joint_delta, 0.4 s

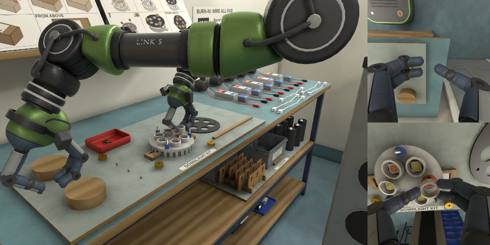R joints -17 -1 77 41 -69 93, 421 -45 58, 0 0 -100, 2 -100 0, 24, tips 0 -21 129, 12 21 130, -12 20 130. L joints 28 -19 106 -36 -68 -115, 312 414 134, 0 0 -100, 8 100 0, 18, tips 0 18 130, 12 -17 130, -12 -17 131. Torso joints 834. Base. Camera -129 582 425, 60 -71 -38, -76 -65 0

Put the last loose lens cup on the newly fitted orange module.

R501506473506515485485t500504498i500497498m500497499 L500500500500500500499t500500499i500500500m500500500 B500500500
